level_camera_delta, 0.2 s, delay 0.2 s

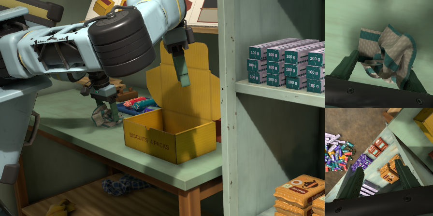R 34 237 1119, 17 98 0, -9 1 100, 60. L -227 491 1727, 14 98 11, -65 1 76, 75. Base. Camera 521, -2 26 96, 100 6 0

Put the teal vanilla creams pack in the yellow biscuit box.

R500500500 L501481500500500500510
